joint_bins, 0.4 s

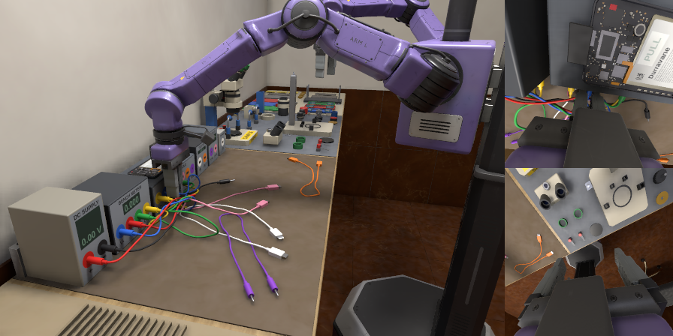R joints 139 39 61 106 94 104 -157, 446 -143 261, 0 0 -100, 0 -100 0, 94. L joints 122 19 -30 67 37 -66 -6, 535 541 50, 0 0 -100, 30 -95 0, 10. Torso joints 637. Base. Camera -35 1086 412, 50 -78 -37, -84 -54 0

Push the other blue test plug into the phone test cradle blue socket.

127 126 128 126 128 128 127 254 123 130 130 119 129 123 131 1 128 128 128 128
